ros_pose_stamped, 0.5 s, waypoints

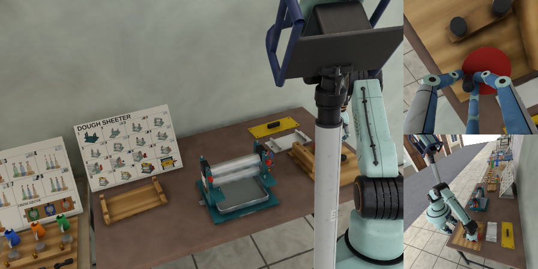R 477 -267 63, -14 11 -98, 81 58 -6, 18, tips 0 -24 147, 12 7 145, -6 12 143. Base. Camera -491 597 978, 80 -21 -57, -31 -95 -10
pose: {position: {x: 0.4770, y: -0.2665, z: 0.0627}, orientation: {x: -0.459, y: -0.884, z: -0.014, w: 0.088}}
gripper: {position: 0.0185}
thumb: {thumb_x: 0.0000, thumb_y: -0.0240, thumb_z: 0.1469}
index: {index_x: 0.0122, index_y: 0.0073, index_z: 0.1452}
middle: {middle_x: -0.0055, middle_y: 0.0123, middle_z: 0.1430}
base: {forward: 0.0000, left: 0.0000, turn_left: 0.000}

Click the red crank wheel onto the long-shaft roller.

pose: {position: {x: 0.4770, y: -0.2668, z: 0.0644}, orientation: {x: -0.460, y: -0.884, z: -0.014, w: 0.088}}
gripper: {position: 0.0395}
thumb: {thumb_x: 0.0000, thumb_y: -0.0280, thumb_z: 0.1467}
index: {index_x: 0.0244, index_y: 0.0135, index_z: 0.1464}
middle: {middle_x: -0.0234, middle_y: 0.0143, middle_z: 0.1464}
